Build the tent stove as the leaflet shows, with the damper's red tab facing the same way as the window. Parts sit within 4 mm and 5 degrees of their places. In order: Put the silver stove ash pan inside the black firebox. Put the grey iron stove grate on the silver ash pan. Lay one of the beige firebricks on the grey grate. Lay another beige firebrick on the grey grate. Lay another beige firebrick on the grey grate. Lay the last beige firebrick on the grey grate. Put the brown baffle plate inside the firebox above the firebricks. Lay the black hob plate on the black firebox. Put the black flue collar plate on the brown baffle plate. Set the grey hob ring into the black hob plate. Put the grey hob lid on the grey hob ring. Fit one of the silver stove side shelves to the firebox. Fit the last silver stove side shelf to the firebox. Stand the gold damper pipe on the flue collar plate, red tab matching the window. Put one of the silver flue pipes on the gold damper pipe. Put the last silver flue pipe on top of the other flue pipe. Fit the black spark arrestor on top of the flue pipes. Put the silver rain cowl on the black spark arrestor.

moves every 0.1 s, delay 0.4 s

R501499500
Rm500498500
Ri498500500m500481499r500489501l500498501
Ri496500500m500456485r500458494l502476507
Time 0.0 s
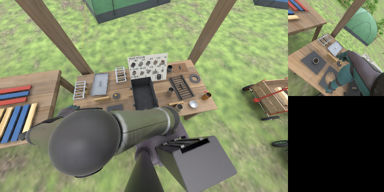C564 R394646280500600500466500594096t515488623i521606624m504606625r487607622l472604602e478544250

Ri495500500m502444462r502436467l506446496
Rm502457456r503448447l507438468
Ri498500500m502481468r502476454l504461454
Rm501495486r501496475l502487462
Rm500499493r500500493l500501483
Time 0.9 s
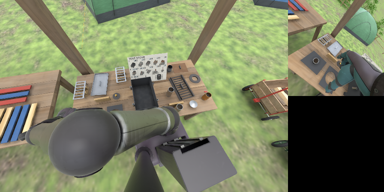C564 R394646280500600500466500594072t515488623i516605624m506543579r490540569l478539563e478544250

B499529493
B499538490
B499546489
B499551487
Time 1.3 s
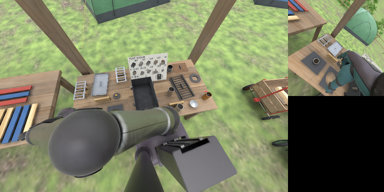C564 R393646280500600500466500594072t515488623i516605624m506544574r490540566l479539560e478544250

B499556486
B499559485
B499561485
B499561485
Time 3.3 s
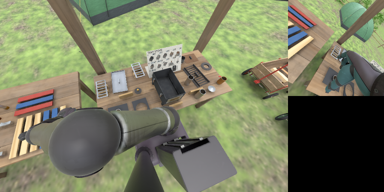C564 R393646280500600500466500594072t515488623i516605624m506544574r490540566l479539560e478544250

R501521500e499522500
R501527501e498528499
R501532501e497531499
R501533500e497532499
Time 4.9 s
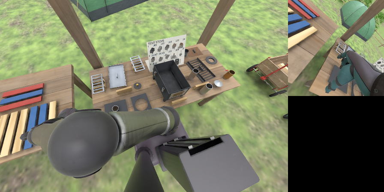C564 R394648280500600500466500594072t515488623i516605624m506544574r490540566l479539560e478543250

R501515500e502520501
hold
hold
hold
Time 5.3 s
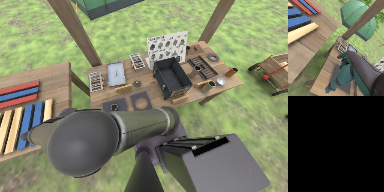C564 R394648280500600500466500594072t515488623i516605624m506544574r490540566l479539560e478544250

R501500500
hold
hold
R506504518t500509501i499491501
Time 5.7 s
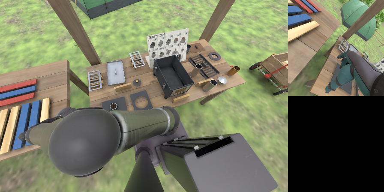C564 R394646280500600500466500594072t515488623i516605624m506544574r490540566l479539560e478544250

R510508536500501500500t500512501i499489501
R515512555500502500500t500513501i500491501
R517514563t500505500i500494500
R518515568500502500500t500504501i500494501
R519515569t500514501i500484501m500500498r500501498l500500498
R519516570500502500500t500507500i500495500m500500499r500501500l500500499
R519516570500502501500t501513500i501489500m500500497r500501498l500500498
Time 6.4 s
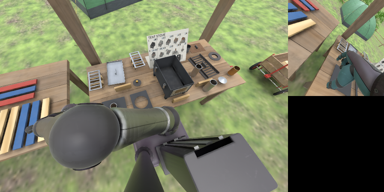C564 R396648289500600500467500594055t515499624i515595625m506544574r490540566l479539560e478543253

R520516570t500493499i500508499m500500501r500500501l500500501
R520515570500502501500
R519515570501502500500
R519515570501503500500
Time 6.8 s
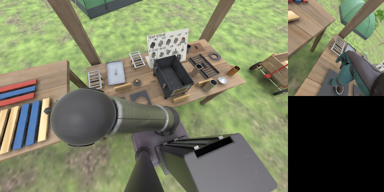C564 R401653311501600500469500595039t515510625i515583626m506544573r490540565l479539559e475544261

R519516569
R519515569500502500500
R520516569500502500500
R519515570500502501500
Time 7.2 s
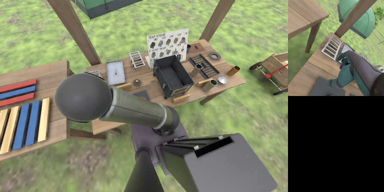C564 R406659333500600499471501596048t515504624i515590625m506544574r490540566l479539560e470546271

R520515570500502501500
R520515569501502501500
R519515569501502500500
R519515569501502500500
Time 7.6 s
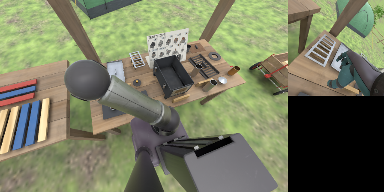C564 R412664356501600500473501596050t515502624i515590625m506544574r490540566l479539560e466550285

R519515569500502500500
R520515569500502501500
R519514565500502501500
R517512558501502501500
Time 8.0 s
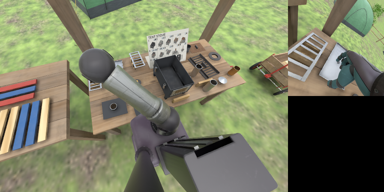C564 R417669378500600500475500597050t515502624i515590625m506544574r490540566l479539560e466556301

R512508540
hold
hold
hold
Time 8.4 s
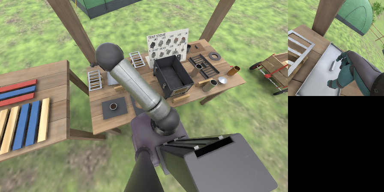C565 R422675401500600499478501597050t515502624i515590625m506544574r490540566l479539560e470565319

hold
hold
hold
R501498499
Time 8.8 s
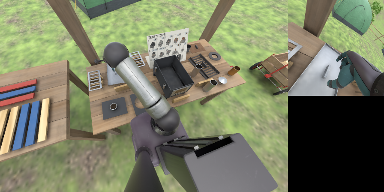C565 R425677411500600500479500598050t515502624i515591625m506544574r490540566l479539560e472570326

R502498499
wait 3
R500508500
R499518501
R498529501499499500500e495522510
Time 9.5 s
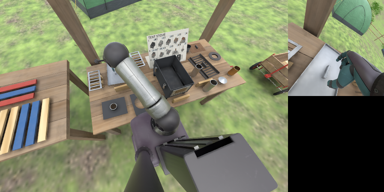C565 R425677411500600500479500598050t515502624i515591625m506544574r490540566l479539560e472569326

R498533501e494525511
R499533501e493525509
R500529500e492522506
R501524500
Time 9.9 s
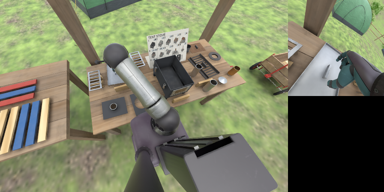C565 R425680411500600500479500598050t515502624i515591625m506544574r490540566l479539560e471571327

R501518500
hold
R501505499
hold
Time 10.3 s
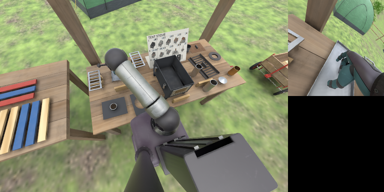C565 R424690411500600499478501598050t515502624i515591625m506544574r490540566l479539560e469578330

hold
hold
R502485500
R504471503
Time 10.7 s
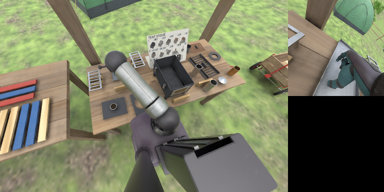C565 R424694411500600499478501598050t515502624i515591625m506544574r490540566l479539560e468582330

R513459515
R523458528501501500500
R530467536
R530481536
R522502526
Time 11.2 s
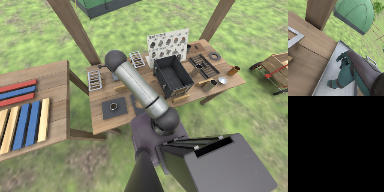C565 R424691411500600499478501598050t515502624i515591625m506544574r490540566l479539560e469580330

R512519515
R505530505
R502534501
R501530500
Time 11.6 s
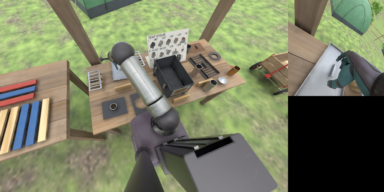C565 R432680421500600500479500598050t515502624i515591625m506544574r490540566l479539560e478574335

R501524500
R501515499
hold
hold
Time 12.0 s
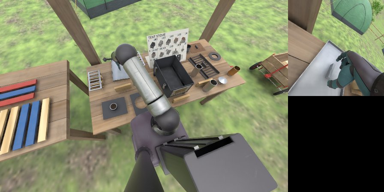C565 R435689425500600500479500598050t515502624i515591625m506544574r490540566l479539560e478583339

hold
Rt500506500i500494500
hold
Ri500494500
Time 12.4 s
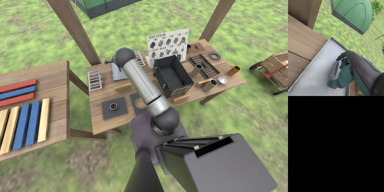C565 R435694425500600500479500598050t515502624i515591625m506544574r490540566l479539560e477585340

Rt500505500i500494500
Rt500505500i500494500
Ri500499500
Rt500504500
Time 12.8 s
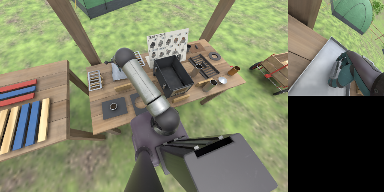C565 R435695425500600500479500598042t515507624i515585625m506544574r490540566l479539560e477585340

Rt500507500i501491500m500500499r500500499l500500499
Rt501515499i502482499m500500497r500500497l500500497
Rt501522497i502474496l501500497
R501497499m500500497r500500497
R501486499t501523496i502475495m500500497r500500497l501501498
R503471498m500500497l501501498
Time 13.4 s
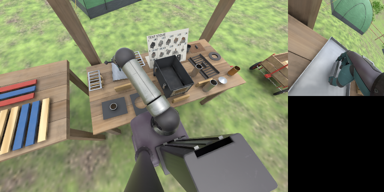C565 R435694425500600500479500598037t515512624i515583625m506544574r490540566l478539559e477585340

R509451497t502524496m500500497r500500497l500500498
R518439493m500500497r500500497l500500498
R531438488500499501500
R543445484i502476496m500500497r500501497l500501498
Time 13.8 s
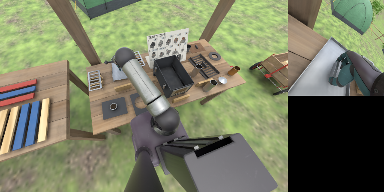C565 R435692425500600500479500598035t515512624i515581625m506544569r490540561l479540555e477583339

R553453480499498502500
R557458478499498502500m500500497l500501498
R559460477499498502500
R560460477499498502500t501524496m500501498r499501499l500501499
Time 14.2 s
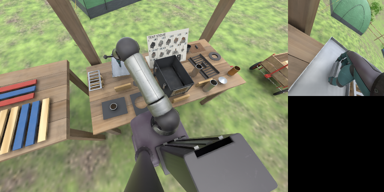C565 R441676423499600501479499598036t516512625i515581625m506544566r490540559l479540554e482571336

R560461477499498502500
R560461477499498502500e565466479
R560461476499498502500i503476496r500502499e567471476
R560462476499498502500e568475473
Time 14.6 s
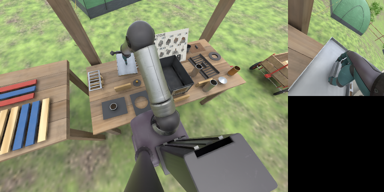C565 R461661416497600500476500597036t516512625i514581625m506544563r490541557l478541551e501551330

R562465476499498502500
R563469476499498502500
R565476475499498502500
R567483474499497502500
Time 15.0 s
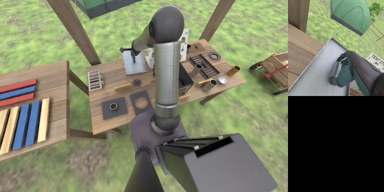C565 R478650409495600499475500597036t515512625i515581625m506545562r490543556l478542551e516542324

R569490474499497502500
R570494474
R570496474500498503500
R569497473499498503500
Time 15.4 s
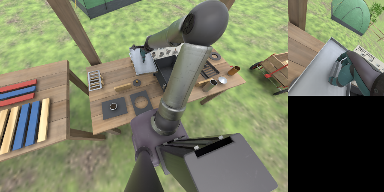C565 R500641401493600498472500596036t515512625i515581625m506545562r490543556l478542551e542535312

R570497473499498503500e561517460
R570497473499498502500e557520458
R570498473499498502500e552523456
R568498473499498502500e545524457
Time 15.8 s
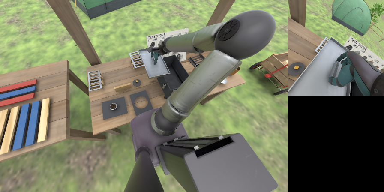C565 R522640393490600497469500595036t515512625i515581625m506545562r490543556l478542551e561537301

R559500477500498502500e537523463
R548502481
R530503487500499501500
R516501493
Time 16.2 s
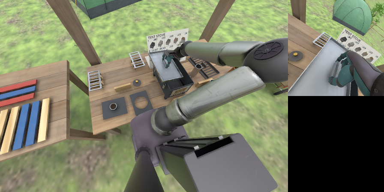C564 R542640386488599496468500595036t515512625i515581625m506545562r490543556l478542551e575542292

R505500497
hold
hold
hold
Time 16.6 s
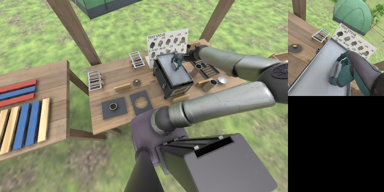C564 R557641381487599496466500594036t515512625i515581625m506545562r490543556l478542551e586549281

hold
hold
R498498499
hold
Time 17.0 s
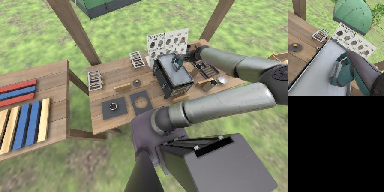C564 R557641381487599495466500594036t515512625i515581625m506545562r490543556l478542551e586549281

hold
hold
hold
R499501500500500501500
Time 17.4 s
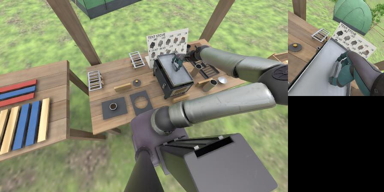C564 R557641381487599495466500594036t515512625i515581625m506545562r490543556l478542551e586549281

R499504501500500502500
R499512501
R500520500
R499530499
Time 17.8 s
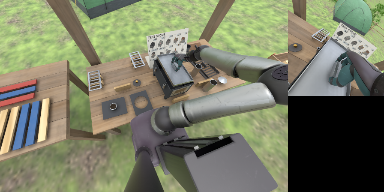C564 R557641381487599495466500594036t515512625i515581625m506545562r490543556l478542551e586549281

R499537499
R498541499
R499542499
R498538499
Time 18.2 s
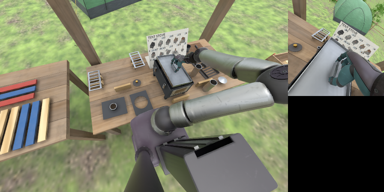C564 R557646381485599495466499594036t515512625i515581625m506545562r490543556l478542551e588551283

R498533499
R499527499
R500521499
R503517500501500499500
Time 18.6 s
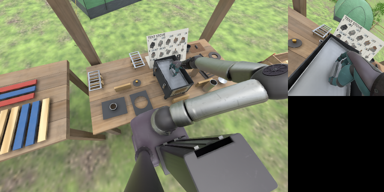C564 R556659381485599495466499594036t515512625i515581625m506545562r490543556l478542551e592557288

R505513501501500498500
R503513500502500495500
R500512500503500492500
R497513498503500490500
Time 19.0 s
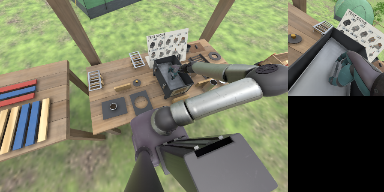C564 R556669381485599495466499594036t515512625i515581625m506545562r490543556l478542551e595562293

R496511498503500490500
R497507498503500493500
hold
hold
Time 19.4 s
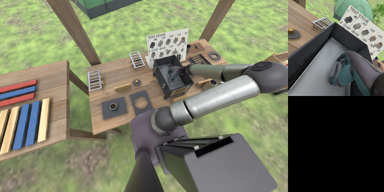C564 R557674381490599497466499594036t515512625i515581625m506545562r490543556l478542551e595563296

hold
hold
R500502499500501499500
R500507498
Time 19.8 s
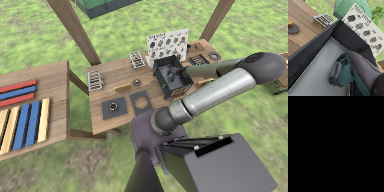C564 R557677381498600500466499594036t515512625i515581625m506545562r490543556l478542551e589559302

R499510498
R499511498500500499500t502518498i502482498
R499507499t500506500i500494500
Rt500499500i500501500
Rt500497500i500503500
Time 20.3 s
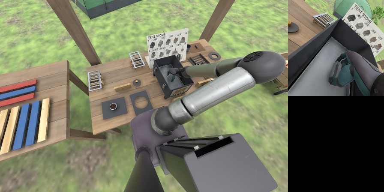C564 R557678381498600500466499594036t515512625i515581625m506545562r490543556l478542551e589558303

Rt500495500i500505500
Rt500493500i500508500m500499505r500498504l501498502
Rt500495500i500505500m500499506r500499503l500499503
Rm500500506r500498507l501498506
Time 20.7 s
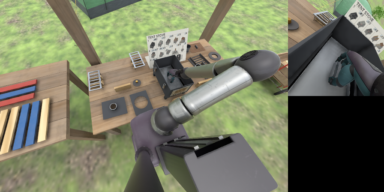C564 R557681381499600500466499594038t515511625i515582626m506545562r490543556l478542551e589560305

Rm500500506r500499504
Rm500500506l500500503
Rt500501500r500500502l500500502
Rr500500502l500500502
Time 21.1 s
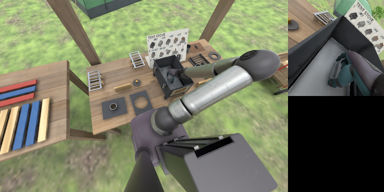C564 R557681381499600500466499594047t515504625i515589626m506544566r490542558l478540553e589560305

R500497499m500500501r500500502l501499502
R500485499r500500502
R500470499
R500452499r500499501
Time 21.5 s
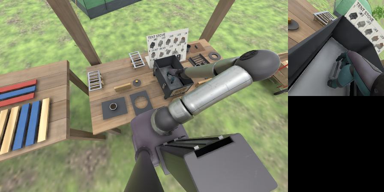C564 R557681381499600500466499594048t515504625i515589626m506544573r490541563l478540557e589560305

R500440499
R499433499
R499432499
R499438499
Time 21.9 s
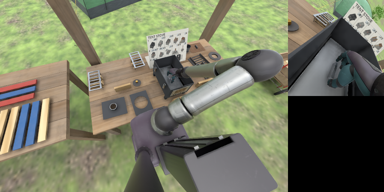C564 R557677381499600500466499594047t515504625i515589626m506544574r490541565l479539559e588557303

R499448499
R500466499
hold
hold
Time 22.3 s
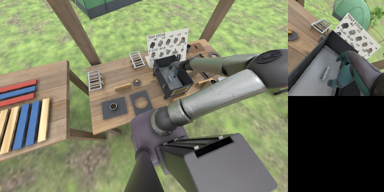C564 R557657381499600501466499594047t515504625i515589626m506544574r490540566l479539559e583548291

hold
R499499500
hold
B500497500
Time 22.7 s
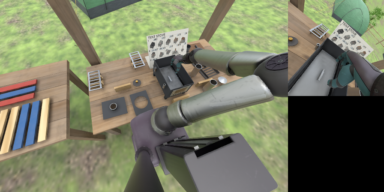C564 R557644381499600500466499594047t515504625i515589626m506544574r490540566l479539559e579543283

B498491500
B496482500
B494473500
B493464500
B492456500
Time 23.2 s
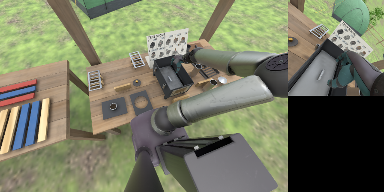C564 R557643381499600500466499594047t515504625i515589626m506544574r490540566l479539559e579543283

B490449500
B489443500
B488439500
B487435500
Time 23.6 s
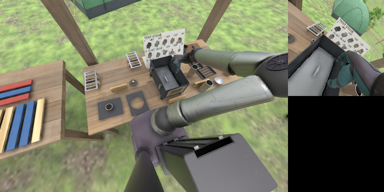C564 R557643381499600500466499594047t515504625i515589626m506544574r490540566l479539559e580543283

B487433500
B487431500
B487431500
B487433500
